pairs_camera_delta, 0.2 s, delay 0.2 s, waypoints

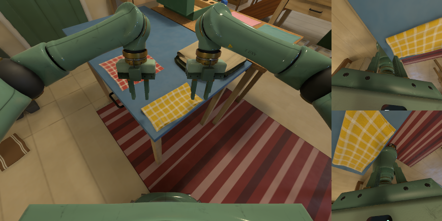R 120 -53 459, -1 78 62, 100 0 2, 36. L -90 -53 457, -2 78 63, 100 2 2, 36. Base. Head 0 57. Camera 1233, 2 -55 -84

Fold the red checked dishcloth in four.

R: position x=-1 y=+0 z=-2 rotation rx=+0.3 ry=-0.1 rz=+0.0 | L: position x=+0 y=+1 z=-2 rotation rx=+0.1 ry=-0.1 rz=-0.2 grip=+1 | base forward=+21 left=+122 turn_left=-12.2 | head pan=-0.4 tilt=-0.5
